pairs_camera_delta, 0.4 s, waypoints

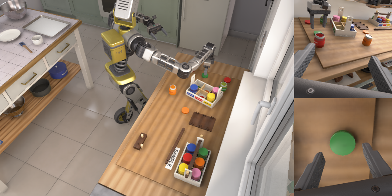R 441 -205 1870, 4 67 74, 27 -72 64, 64. L 109 -486 1962, 53 71 -45, -84 42 -33, 90. Base. Camera 1328, -4 -67 -74

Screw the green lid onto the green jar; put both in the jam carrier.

R: position x=+2 y=+29 z=+30 rotation rx=+0.1 ry=+0.1 rz=-0.1 | base forward=+0 left=+0 turn_left=+0.0
